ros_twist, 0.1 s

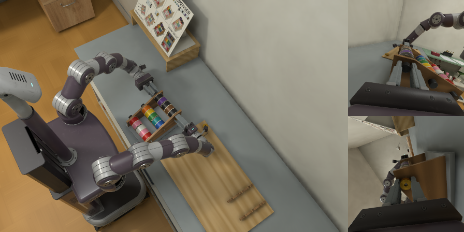R 505 -72 117, -12 99 1, -12 -1 -99, 28. L 484 123 118, 11 -99 -1, -99 -11 9, 25. Base. Camera 86 -603 1548, 26 35 -90, 83 -55 2

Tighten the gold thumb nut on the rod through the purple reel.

right_twist: {linear: {x: -0.001, y: -0.003, z: 0.000}, angular: {x: 0.20, y: -1.75, z: 0.02}}
right_gripper: {position: 0.043}
left_twist: {linear: {x: 0.000, y: 0.000, z: 0.000}, angular: {x: -0.17, y: 1.75, z: -0.01}}
left_gripper: {position: 0.038}
cmd_vel: {linear: {x: 0.000, y: 0.000}, angular: {z: 0.00}}
